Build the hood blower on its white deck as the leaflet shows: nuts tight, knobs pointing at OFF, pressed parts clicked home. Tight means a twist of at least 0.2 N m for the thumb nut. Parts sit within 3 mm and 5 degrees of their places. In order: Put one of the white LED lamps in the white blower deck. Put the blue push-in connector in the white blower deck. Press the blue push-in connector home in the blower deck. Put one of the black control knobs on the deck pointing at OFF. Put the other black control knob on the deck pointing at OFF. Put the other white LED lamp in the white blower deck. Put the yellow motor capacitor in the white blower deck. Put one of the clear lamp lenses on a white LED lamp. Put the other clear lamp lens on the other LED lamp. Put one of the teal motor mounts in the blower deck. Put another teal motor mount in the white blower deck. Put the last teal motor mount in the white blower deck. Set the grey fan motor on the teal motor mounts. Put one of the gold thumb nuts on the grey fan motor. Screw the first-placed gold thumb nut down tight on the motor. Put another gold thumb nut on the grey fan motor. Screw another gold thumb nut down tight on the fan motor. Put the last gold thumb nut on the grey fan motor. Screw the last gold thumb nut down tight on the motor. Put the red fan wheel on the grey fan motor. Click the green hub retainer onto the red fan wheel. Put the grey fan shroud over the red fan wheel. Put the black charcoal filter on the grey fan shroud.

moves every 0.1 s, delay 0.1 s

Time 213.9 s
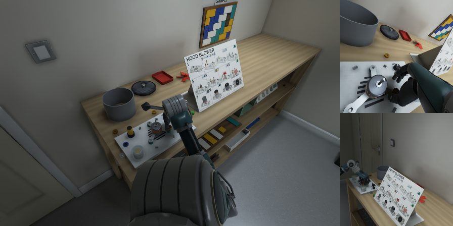C543 R496639383491600498501502600037t516517625i524569626m506569625r490540566l479539559e535630296 E417543

R511501510t498512498
R515501504
R514500496t497501500
R512500490t498497501
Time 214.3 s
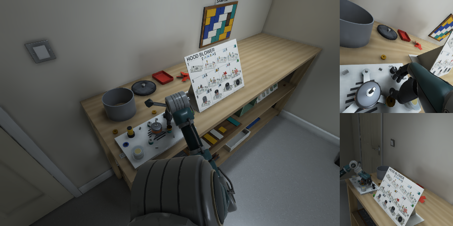C543 R499639387491600498501502600023t517531623i524569626m506569625r490540566l479539559e536629297 E417543

R507500486t499495501
R501501484t499493501
R494499486t500492501
R488499489t501492501
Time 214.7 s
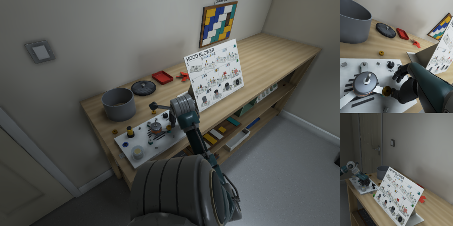C543 R503639383491600499501501600023t514530623i524569626m506569625r490540566l479539559e538630292 E417543

R484498494t503493501
R482498501t505496501
R485498508t507500501
R490499513t507504500
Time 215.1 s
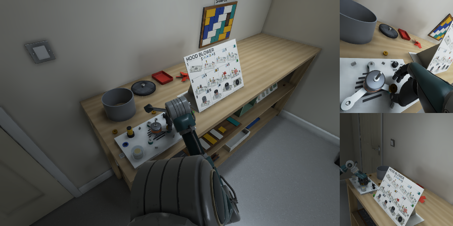C543 R498639380491600499501501600035t511519625i524569626m506569625r490540566l479539559e536631293 E417543

R497499515t505508500
R504499515t501510499
R510500510t498508499
R514501504t496508499
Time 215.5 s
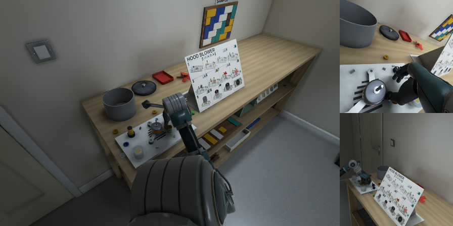C543 R496639386491600498501502600033t521521625i524569626m506569625r490540566l479539559e535630297 E417543

R515501497t494505499
R514501491t492501499
R508501486t492497500
R502501483t494493501
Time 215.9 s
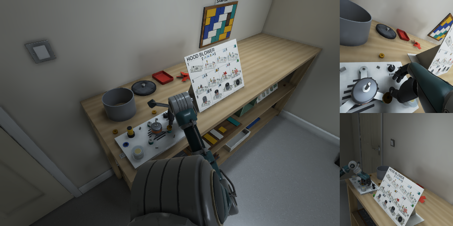C543 R502639386491600499501501600021t518533623i524569626m506569625r490540566l479539559e537629295 E417543

R495499485t497493501
R489499489t500492501
R485498495t502494501
R484498502t504497501
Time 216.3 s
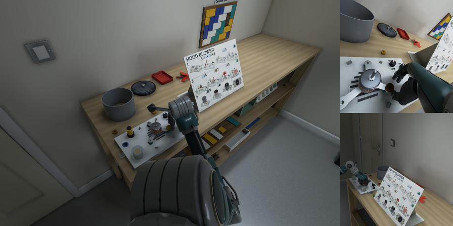C543 R501639380491600499501501600028t510525624i524569626m506569625r490540566l479539559e537631291 E417543

R486498508t507499501
R490499513t508504500
R496499515t508509500e500495515
R504499515t504512499e503494512
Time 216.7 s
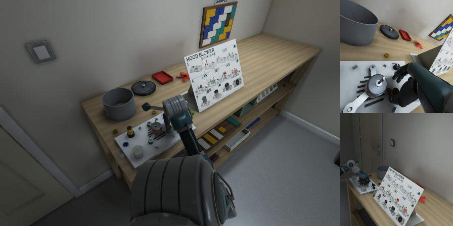C543 R496639383491600498501502600039t514514625i524569626m506569625r490540566l479539559e534631295 E417543

R511500511t501513499
R515501505t497511498
R516501498t494506499
R513501491t493502499
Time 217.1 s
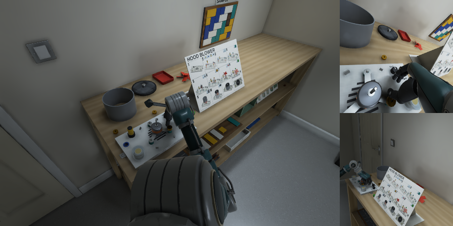C543 R498639387491600498501502600027t522527624i524569626m506569625r490540566l479539559e536629297 E417543

R507500486t495498500
R501500484t496495501
R495499486t498493502
R489499489t500491502
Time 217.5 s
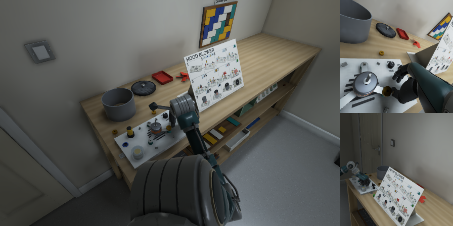C543 R502640383491600499501501600020t513534622i524569626m506569625r490540566l479539559e538630292 E417543

R484499494t502491502
R482498501500499500500t505492501
R485498508t508497501
R490499513t509502500
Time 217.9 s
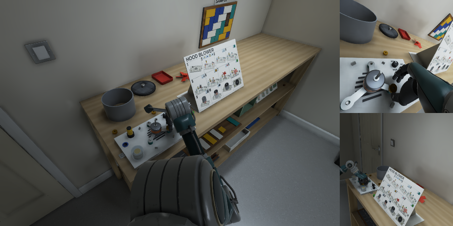C543 R498639380492600498500502600033t508520625i524569626m506569625r490540566l479539559e536631292 E417543

R496499516t508507500
R503499516t504511499
R510500511t500512499
R515500505t497511498
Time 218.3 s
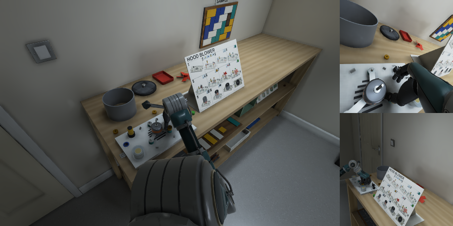C543 R496640386491600498500502600035t521518625i524569626m506569625r490540566l479539559e535630297 E417543

R516501498t494507499
R514501491t492502499
R508501486t492498500
R502500484t494494501
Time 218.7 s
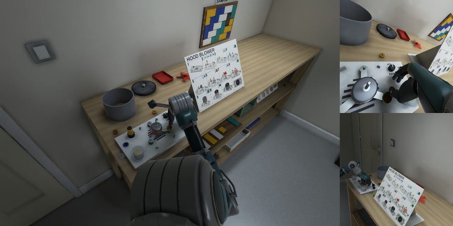C543 R502640386491600499500501600020t519533623i524569626m506569625r490540566l479539559e537629295 E417543

R495500485t496491502
R488499488t499489502
R485498495t501492502
R484498502t504494501
